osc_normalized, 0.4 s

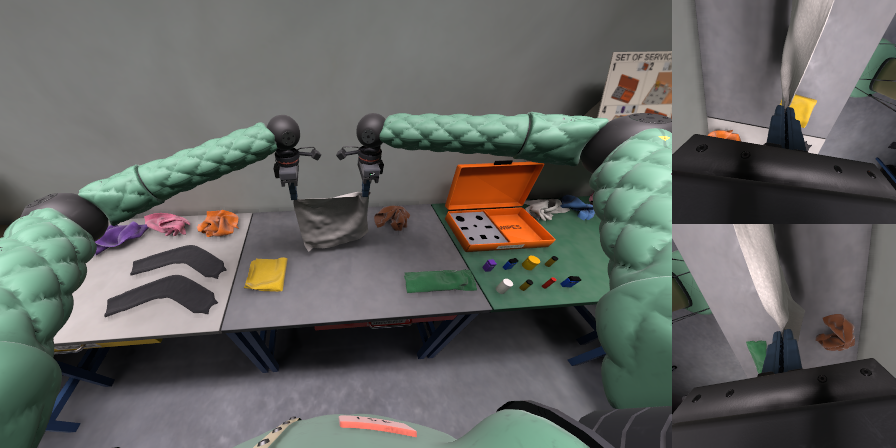R 757 -161 1122, 0 0 -100, 100 0 0, 2. L 758 79 1124, -1 0 -100, -100 0 1, 2. Base. Head -5 44. Camera 149 -8 1579, 71 -6 -70, -9 -100 0

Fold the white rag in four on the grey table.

[-0.005, 0.002, -0.005, 0.000, 0.000, 0.000, 1.00, -0.005, 0.000, -0.005, 0.000, 0.000, 0.000, 1.00, 0.000, 0.000, 0.000, 0.000, 0.000]
